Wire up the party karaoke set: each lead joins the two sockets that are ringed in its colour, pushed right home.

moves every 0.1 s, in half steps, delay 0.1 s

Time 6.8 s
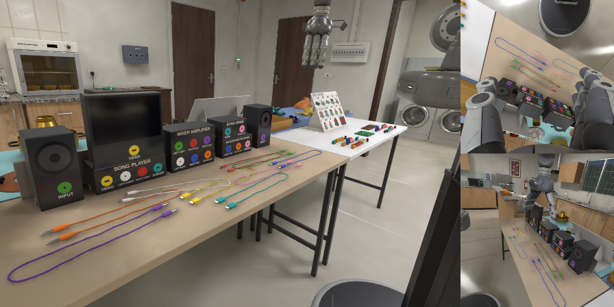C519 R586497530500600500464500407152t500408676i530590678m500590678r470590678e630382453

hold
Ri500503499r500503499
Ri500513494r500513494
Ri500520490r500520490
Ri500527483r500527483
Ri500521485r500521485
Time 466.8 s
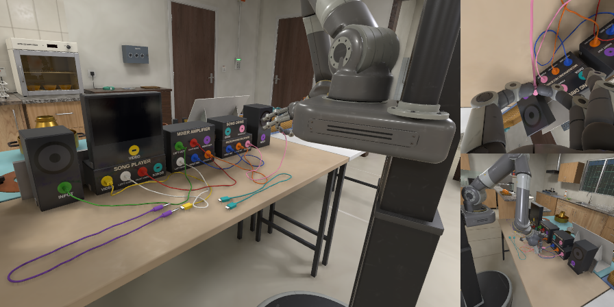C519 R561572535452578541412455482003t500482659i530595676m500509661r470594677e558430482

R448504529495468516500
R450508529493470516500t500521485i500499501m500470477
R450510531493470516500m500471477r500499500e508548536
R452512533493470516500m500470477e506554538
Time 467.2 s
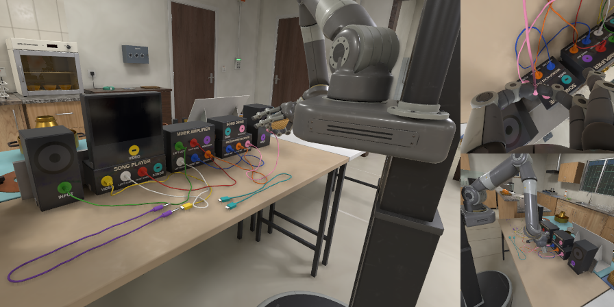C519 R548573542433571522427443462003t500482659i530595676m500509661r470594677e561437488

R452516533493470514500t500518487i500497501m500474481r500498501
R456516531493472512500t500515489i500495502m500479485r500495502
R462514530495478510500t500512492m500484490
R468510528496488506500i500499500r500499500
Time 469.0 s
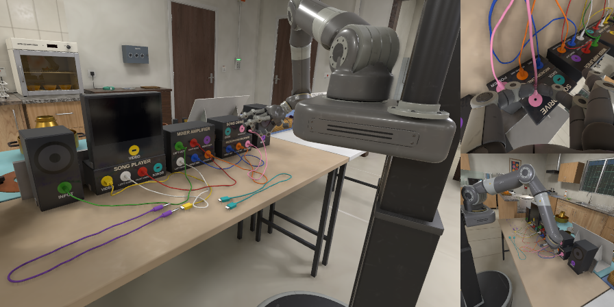C519 R531577555423563497446432450004t500482658i530594676m500509661r470594677e562456499

R481498519500496500500
R481498519500496500500
R481498519500498500500
R485500515
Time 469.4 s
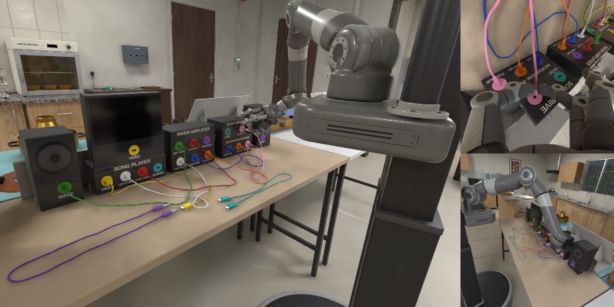C519 R527577559423563495448432449004t500482658i530594676m500509661r470594677e561458500

R488500509
R494500506
R496498504
R496500504
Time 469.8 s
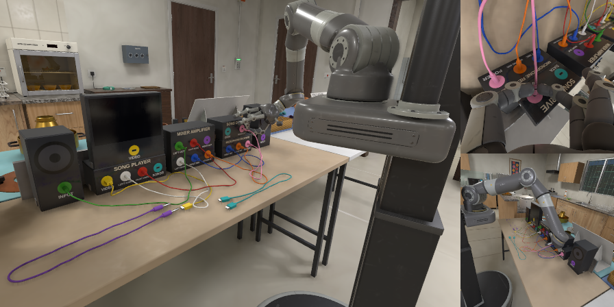C519 R525577561423563495448432448004t500482658i530594676m500509661r470594677e560460501

hold
R498500502
R498498502
R496498502498502500500
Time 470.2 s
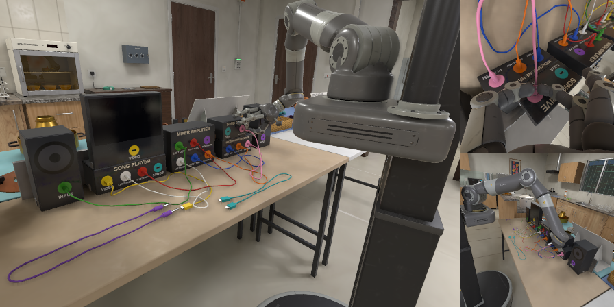C519 R524577562423563495448432449004t500483658i530594676m500510661r470594677e560460501

R494498502498502498500
R496498504498498498500t500513491m500480486
R498500506500494500500t500515490m500477484
R498502506502496502500t500517488m500474480
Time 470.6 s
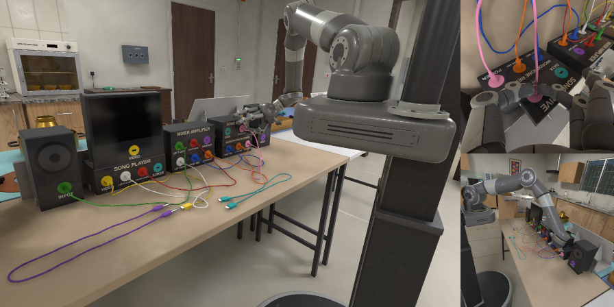C519 R524577562423564494447432449004t500483658i530594676m500510662r470594677e560460501

R496502504504500504500t500519487m500471477
R494500502t500521485m500468474
R494500504500502500500t500522484m500467472
hold
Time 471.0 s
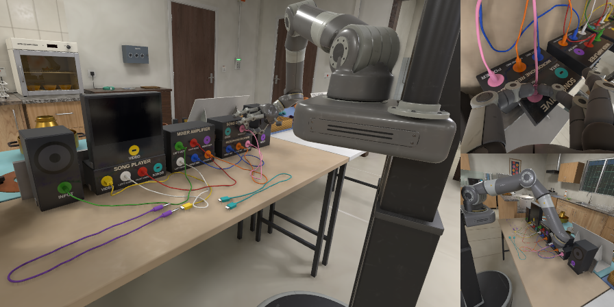C519 R524577562422563494449432448004t500483658i530594676m500510662r470594677e560461501

hold
R496500502
R498500500
R500500500
R502500498
